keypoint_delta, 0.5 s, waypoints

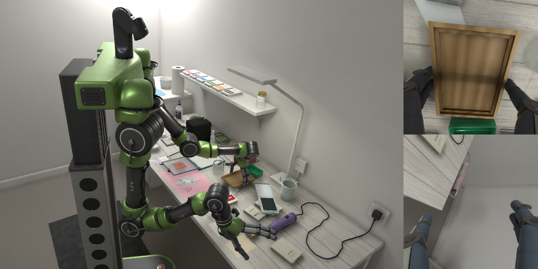R 238 783 701, 85 50 -19, 49 -87 -11, 126, tips 0 -75 146, 12 74 147, -12 74 147. L 268 988 1387, -1 100 0, -55 0 83, 112, tips 0 64 146, 12 -65 147, -12 -65 147. Base. Camera 1024, 2 46 89, 100 -5 0

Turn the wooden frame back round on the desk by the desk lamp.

R500500500500500500500500500i500500500m500500500 L500517500509501488492500513t500483502i500514502m500515502
